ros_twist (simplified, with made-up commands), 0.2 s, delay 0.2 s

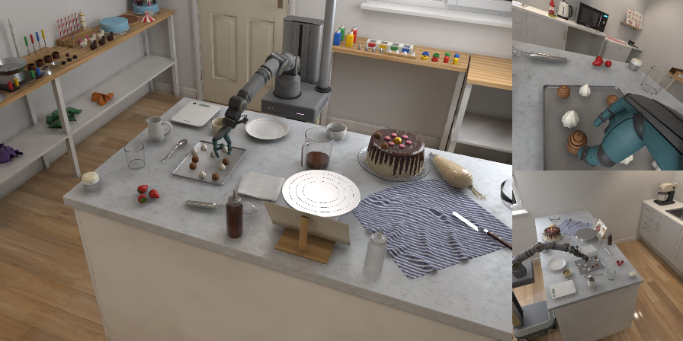R 741 -41 46, 29 31 -91, 74 -67 0, 22, tips 13 16 105, 13 63 105, 5 36 62. Base. Camera 2303 734 1162, -76 -31 -57, -38 92 1

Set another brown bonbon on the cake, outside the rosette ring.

twist: {linear: {x: 0.003, y: 0.006, z: -0.013}, angular: {x: 0.00, y: 0.00, z: 0.00}}
gripper: {position: 0.022}
thumb: {thumb_x: 0.000, thumb_y: 0.000, thumb_z: 0.000}
index: {index_x: 0.000, index_y: 0.000, index_z: 0.000}
middle: {middle_x: 0.000, middle_y: 0.000, middle_z: 0.000}
cmd_vel: {linear: {x: 0.000, y: 0.000}, angular: {z: 0.00}}
